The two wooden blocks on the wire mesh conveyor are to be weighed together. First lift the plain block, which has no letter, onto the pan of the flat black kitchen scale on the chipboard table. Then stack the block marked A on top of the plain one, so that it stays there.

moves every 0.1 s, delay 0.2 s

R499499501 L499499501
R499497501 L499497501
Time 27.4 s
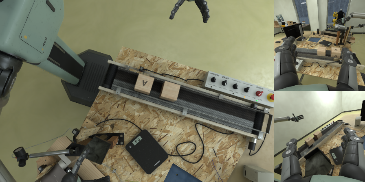C582 R457698200583507555552523418126t500425645i523574647m500574647r477574647e343689218 L555696361489507401402513512126t500576645i523426647m500426647r477426647e483664451

R499491501e501492499 L499491501e501492499
R499484500e501483499 L499483500e501484498
R498477500e501478499 L498477500e501479499
R498473501e501479499 L498474501e501478500
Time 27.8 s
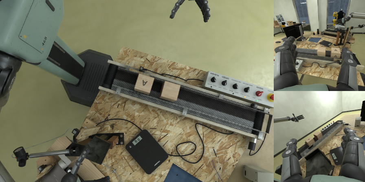C582 R457694200583507555552523418126t500425645i523574647m500574647r477574647e343686218 L556692361489507401402513512126t500576645i523426647m500426647r477426647e483661451

R499475501e501480499 L499475501e501479499
R499480501e501481499 L499479501e502481498
R500481501e501480499 L499481500e502481498
R500480501e501480499 L499480500e501480498
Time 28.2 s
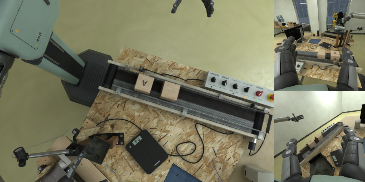C582 R457684200583507555552523418126t500425645i523574647m500574647r477574647e343677218 L555682362489508401402513512126t500576645i523426647m500426647r477426647e482652451

R499480501e501480499 L499480501e501481498
R498480501e501480499 L499480501e501481498
R498481501e501480499 L499481501e501481498
R499486501e501480499 L499486500e502482497
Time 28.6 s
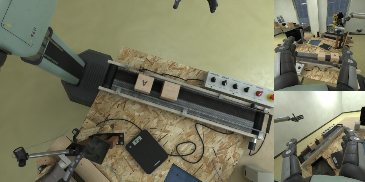C582 R457675200583507555552523418126t500425645i523574647m500574647r477574647e343668218 L556674361489507401402513512126t500576645i523426647m500426647r477426647e482643451

R499494500 L499494500
R499498500
hold
hold
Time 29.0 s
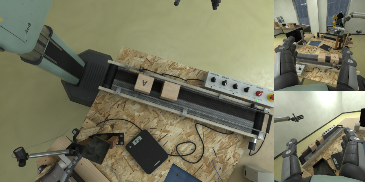C582 R457672200583507555552523418126t500425645i523574647m500574647r477574647e343663218 L555670361489508401402513512126t500576645i523426647m500426647r477426647e483638451

L498498502
R499499502t500501500i500499500m500499500r500499500
R501501508t500505500i500495500m500495500r500495500
R505503516t500508500i500492500m500492500r500492500
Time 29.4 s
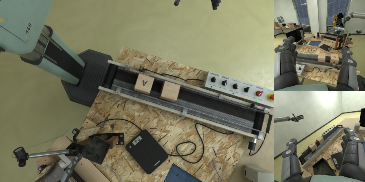C582 R457672200583507555552523418126t500425645i523573647m500573647r477573647e343663218 L555670362489508401402513512126t500576645i523426647m500426647r477426647e482638451

R509507527t500507500i500496500m500496500r500496500
R512510537t500508502i500497501m500497501r500497501
R514511544t500498500i500500499m500500499r500500499
R516512547499501501500t500500499i500497499m500497499r500497499
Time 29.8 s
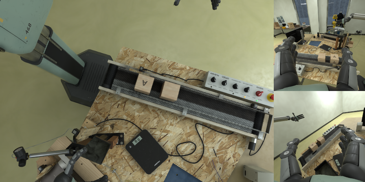C582 R461675211583507555552523418116t500433646i523567647m500567647r477567647e342670223 L555670361489508401402513512126t500576645i523426647m500426647r477426647e482638451

R517514548498503503500t500501498i500497499m500497499r500497499
R518515548498506505500t500503499i500499500m500499500r500499500
R520516547497508506500t500513502i500493501m500493501r500493501e499518525
R521518544496508507500t500499500i500499500m500499500r500499500
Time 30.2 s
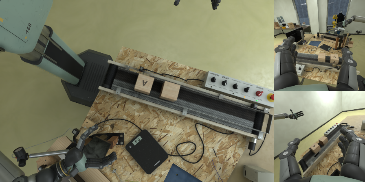C582 R469682232585512551548524415111t500435645i523564646m500564646r477564646e342681235 L555670362489507401402513512126t500576645i523426647m500426647r477426647e482638451

R522521543496509508500t500502500i500498500m500498500r500498500
R524522541495510509500t500496499i500502500m500502500r500502500
R526523538495511510500i500502500m500502500r500502500
R528525536495512510500
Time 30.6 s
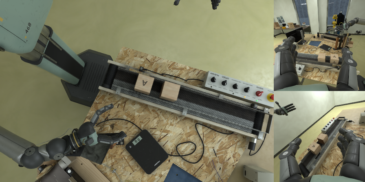C582 R480691250589525538533523408106t500437646i523561647m500561647r477561647e344688244 L555670362489507401402513512126t500576645i523426647m500426647r477426647e483638451

R530527534494512510500
R530528532494512510500
R531530529495512511500
R533531527495512511500
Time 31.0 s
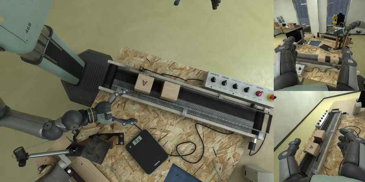C582 R493703265590540519513518403109t500436645i523563647m500563647r477563647e356699257 L556670362489507401402513512126t500576645i523426647m500426647r477426647e483638451

R533532524494512510500
R533533523494512510500
R534534522495511510500
R534535521495510510500
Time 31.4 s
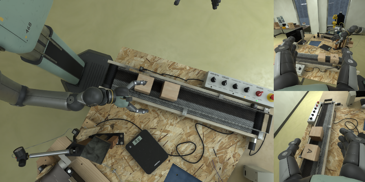C582 R509717276584554500493511401109t500436645i523563647m500563647r477563647e371706278 L556670362489507401402513512126t500576645i523426647m500426647r477426647e482638451

R532534519495509509500
R531532518495509507500
R527527515496507505500
R522522513498505504500
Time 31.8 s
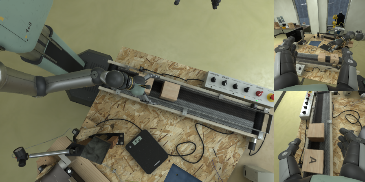C582 R524732285576564486479504402109t500436645i523563647m500563647r477563647e391707285 L556670362489507401402513512126t500576645i523426647m500426647r477426647e482638451

R515515509499503503500
R509510505499502502500
R504505502
hold
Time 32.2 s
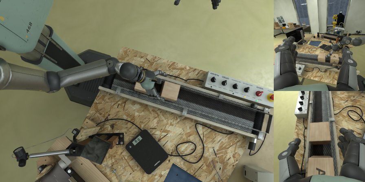C582 R531739289572567480474500404109t500436645i523563647m500563647r477563647e402705289 L556670362489507401402513512126t500576645i523426647m500426647r477426647e482638451

hold
hold
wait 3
R498498498
hold
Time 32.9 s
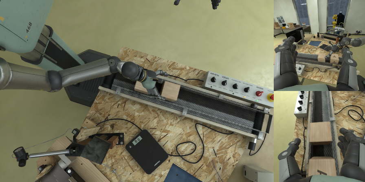C582 R532740289571567480473500404109t500436645i523563647m500563647r477563647e403705289 L556670362489507401402513512126t500576645i523426647m500426647r477426647e482638451

R498499499
hold
hold
R502504499t500502500i500498500m500498500r500498500
R505510497t500506500
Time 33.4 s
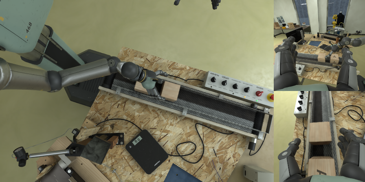C582 R531740289571567480473500404109t500436645i523563647m500563647r477563647e402705289 L556670362489507401402513512126t500576645i523426647m500426647r477426647e482638451

R509517496500501499500t500502500i500499500m500499500r500499500
R511520495t500502500i500499500m500499500r500499500e513497499
R512521495t500507502i500496501m500496501r500496501
R511520495t500501500i500498500m500498500r500498500
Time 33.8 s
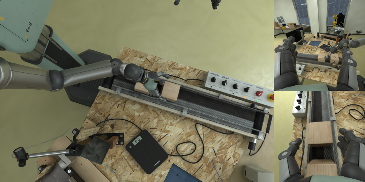C582 R536747288572567479472500404104t500439645i523561647m500561647r477561647e406704290 L556670362489507401402513512126t500576645i523426647m500426647r477426647e482638451

R509516496t500501500e514496495
R507513497t500508500i500496500m500496500r500496500e513497489
R505510497t500499499i500499499m500499499r500499499e511497492
R502507497501501500500t500505500i500497500m500497500r500497500e508498498
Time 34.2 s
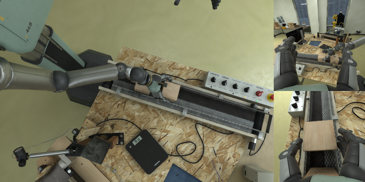C582 R541754286572566479472500404098t500443646i523558647m500558647r477558647e411702287 L556670362489507401402513512126t500576645i523426647m500426647r477426647e482638451

R501503498t500496499i500501500m500501500r500501500
R499500500500500500500
hold
Rt500501500i500499500m500499500r500499500
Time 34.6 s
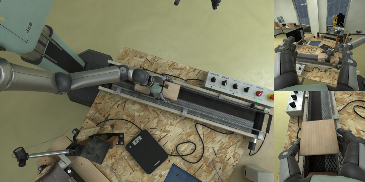C582 R542757285571567479472500404097t500442645i523557647m500557647r477557647e412702287 L556670362489507401402513512126t500576645i523426647m500426647r477426647e482638451

Rt500505500i500495500m500495500r500495500
Rt500509500i500492500m500492500r500492500
Rt500511500i500489500m500489500r500489500
R499499499i500489500m500489500r500489500
Rt500501501i500498500m500498500r500498500
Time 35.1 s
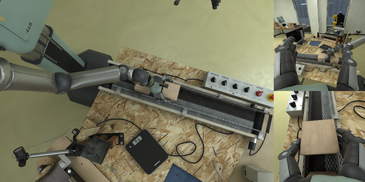C582 R542757285571567479472500404087t500447645i523552647m500552647r477552647e412702287 L556670362489507401402513512126t500576645i523426647m500426647r477426647e482638451

Rt500516500i500493500m500493500r500493500
Rt500531497i500487500m500487500r500487500
Rt500535495i500484499m500484499r500484499
R499498499t500537494i500479499m500479499r500479499
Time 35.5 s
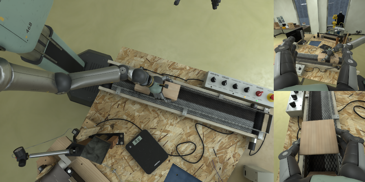C582 R542757285571567479472500404084t500448645i523549647m500549647r477549647e412702287 L556670362489507401402513512126t500576645i523426647m500426647r477426647e482638451

R499495499
R499489499
R499483499
R499477499
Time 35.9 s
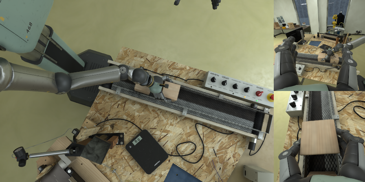C582 R542755285571567479472500404083t500449645i523549647m500549647r477549647e412702287 L556670362489507401402513512126t500576645i523426647m500426647r477426647e482638451

R498472499
R499471500
R499475500
R499481499
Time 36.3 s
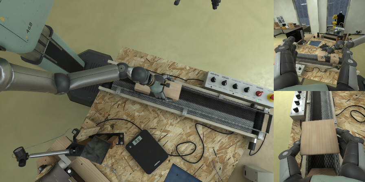C582 R542745285571567479472500404083t500449645i523549647m500549647r477549647e411702286 L556670362489507401402513512126t500576645i523426647m500426647r477426647e482638451

R499488499e504499496
hold
R499497499
hold
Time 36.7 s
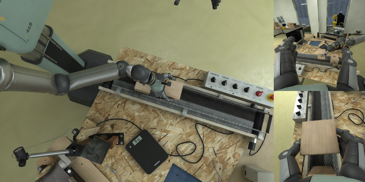C582 R542739285571567479472500404083t500449645i523549647m500549647r477549647e412702285 L556670362489507401402513512126t500576645i523426647m500426647r477426647e482638451

hold
R497498492500501499500
R495498481500503499500
R494498468500507500500
R493498458500510500500
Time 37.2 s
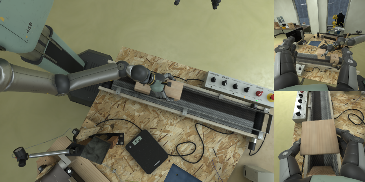C582 R541739283571566478470500404083t500449645i523549647m500549647r477549647e411703284 L556670362489507401402513512126t500576645i523426647m500426647r477426647e482638451

R493498452500513500500e506498488
R493499448500516500500e510496487
R492500448499518500500e513495489
R490502449500518500500e514494492
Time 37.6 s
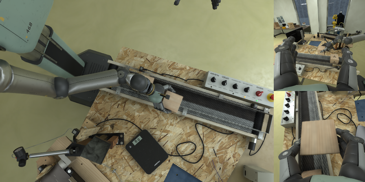C582 R539739264567567467455500411083t500449645i523549647m500549647r477549647e412702279 L556670362489507401402513512126t500576645i523426647m500426647r477426647e482638451

R488503452500518500500e514494493
R486504454499519500500e515494494
R483507454499519500500e515494494
R481508454500519500500e514493493
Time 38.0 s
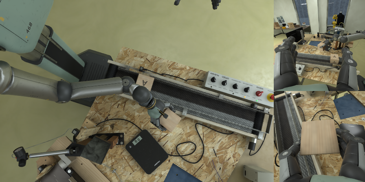C582 R535741242555567450433500426083t500449645i523549647m500549647r477550647e417700276 L556670362489507401402513512126t500576645i523426647m500426647r477426647e482638451

R478510454500519500500
R477512455500517500500
R475514456500516500500 L498499499
R475515457499514500500
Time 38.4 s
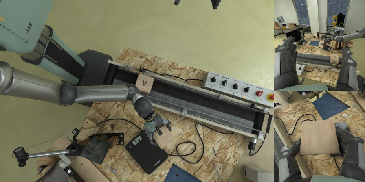C582 R525746219537567435413500451083t500449645i523549647m500549647r477550647e421698273 L556670362489507401402513512126t500576645i523426647m500426647r477426647e482638452

R478520464499510500500e504496488
R483524471500506500500
R488525480
R492523489
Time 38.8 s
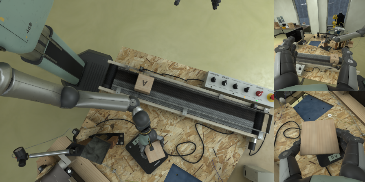C582 R517754204527566430407500464083t500449645i523549647m500549647r477550647e422697269 L556670362489507401402513512126t500576645i523426647m500426647r477426647e482638451

R495518494500500500500
R497512497
hold
R498500500
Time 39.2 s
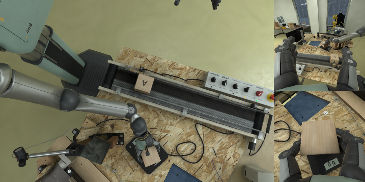C582 R515764198526567430406500466083t500449645i523549647m500549647r477550647e423696268 L556670362489507401402513512126t500576645i523426647m500426647r477426647e482638451

hold
R498499500
R498499500
R498500500
R498502500
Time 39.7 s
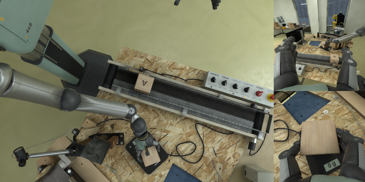C582 R515765198526567430406500466083t500449645i523549647m500549647r477550647e423696268 L556670362489507401402513512126t500576645i523426647m500426647r477426647e482638451

R499503500
R499502500
R499501499
R499501499
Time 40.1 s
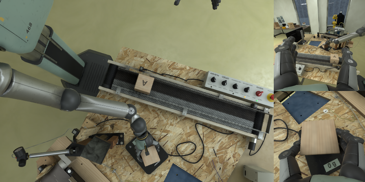C582 R515766199526567430406500466083t500449645i523549647m500549647r477550647e424696268 L556670362489507401402513512126t500576645i523426647m500426647r477426647e482638451

R499501500
R498502501
R498498500
hold
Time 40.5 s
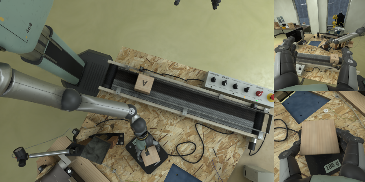C582 R515767198526566430406500466083t500449645i523550647m500550647r477550647e425695268 L556670362489507401402513512126t500576645i523426647m500426647r477426647e482638451

hold
hold
hold
hold
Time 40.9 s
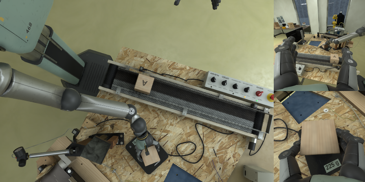C582 R515767198526567430406500466083t500449645i523550647m500550647r477550647e424695268 L556670362489507401402513512126t500576645i523426647m500426647r477426647e482638451

R498499499t500525497i500485499m500485499r500485499
Rt500507500i500496500m500496500r500496500
R498499500t500499500i500501500m500501500r500501500
hold
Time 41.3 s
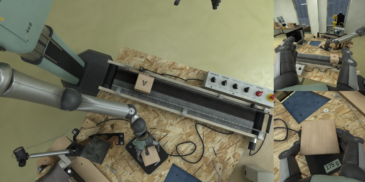C582 R515767198526567430406500466083t500449645i523550647m500550647r477550647e424695268 L556670362489507401402513512126t500576645i523426647m500426647r477426647e482638451

R499499500i500501500m500501500r500501500
Rt500500501i500501500m500501500r500501500
Rt500497500i500503500m500503500r500503500
Rt500494500i500505500m500505500r500506500
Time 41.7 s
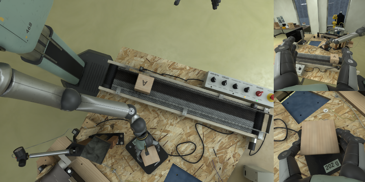C582 R515767198526567430406500466087t500447645i523552647m500552647r477552647e425695268 L556670362489507401402513512126t500576645i523426647m500426647r477426647e482638451

Rt500496500r500504500
Rt500498500i500502500m500502500r500502500
R498498500t500499500i500501500m500501500
R497491502t500496500i500504500m500504500r500504500
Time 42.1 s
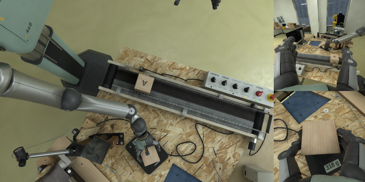C582 R515767198526566430406500466096t500443645i523556647m500556647r477556647e425695268 L556670362489507401402513512126t500576645i523426647m500426647r477426647e482638451

R497483505t500493500i500507500m500507500r500507500
R497473510i500505500m500505500
R496465516m500503500r500503500
R497463525500497500500
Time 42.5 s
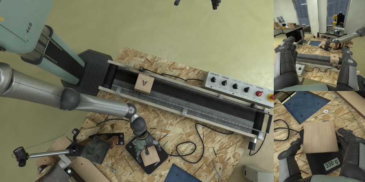C582 R514762200526567430406500466105t500439645i523561647m500561647r477561647e421697270 L556670362489507401402513512126t500576645i523426647m500426647r477426647e482638451

R499466534500493500500e485507505
R501474541499490500500e484507506
R502483545499488500500e485507510
R503488548500486500500e484507512
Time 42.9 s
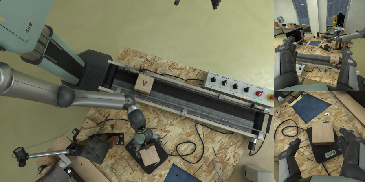C582 R514747213531567432409500459109t500436645i523562647m500563647r477563647e414701272 L556670362489507401402513512126t500576645i523426647m500426647r477426647e482638451

R502490548500485499500e483506510
R500491548499485499500e480506509
R497491548499484499500e479506507
R495491548500483499500e477505505
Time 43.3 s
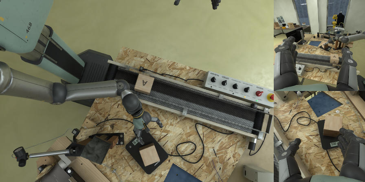C582 R516742235545566440420500440109t500436645i523562647m500563647r477563647e405704277 L556670362489507401402513512126t500576645i523426647m500426647r477426647e482638451

R492492549500483499500e476504504
R489493548500483499500e476504504
R487495548500484499500e476503503
R485497548500484499500e476502502
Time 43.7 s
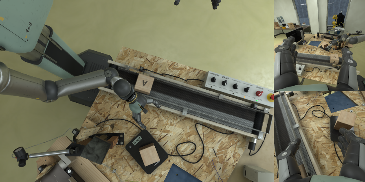C582 R513739257559565453437500422109t500436645i523562647m500563647r477563647e394706279 L556670362489507401402513512126t500576645i523426647m500426647r477426647e482638451

R484498547500485499500e478501502
R483500545500487500500
R483501542500489500500
R486501536500491499500
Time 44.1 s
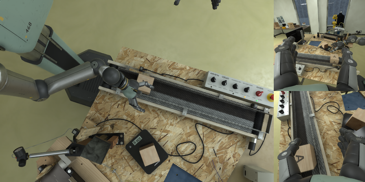C582 R507738279569565467457500410109t500436645i523562647m500563647r477563647e384707280 L556670362489507401402513512126t500576645i523426647m500426647r477426647e482638451

R489502530500493499500
R493502521500496500500
R496501514500498500500
R497500507
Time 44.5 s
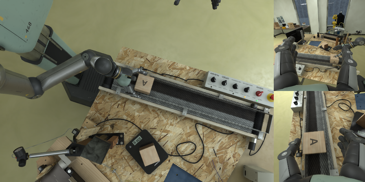C582 R502739294573564476469500405109t500436645i523562647m500563647r477563647e379707284 L556670362489507401402513512126t500576645i523426647m500426647r477426647e483638451

R498499501500499500500e502500497
R499499499e503500495
hold
R499501499t500502500i500499500m500499500r500499500
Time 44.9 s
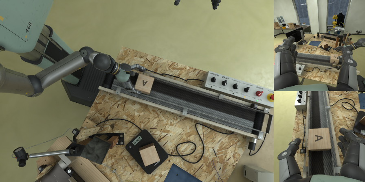C582 R502740297573564477470499405109t500436645i523562647m500563647r477563647e379707283 L556670362489507401402513512126t500576645i523426647m500426647r477426647e483638451

R501508499t500504500
R504516498t500508501i500498500m500498500r500497500
R508524497t500501500r500498500
R509528497501500500500t500504501i500498500m500498500r500498500
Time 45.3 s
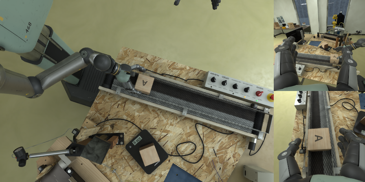C582 R502742297573564477470499405106t500439645i523561647m500562647r477562647e380707283 L556670362489507401402513512126t500576645i523426647m500426647r477426647e483638451

R508526498t500498500i500499500m500499500
R506522498501499500500t500499500
R504516498t500509501i500494501m500494501r500494501e506501496
R502510498t500500499i500499500m500499500r500499500
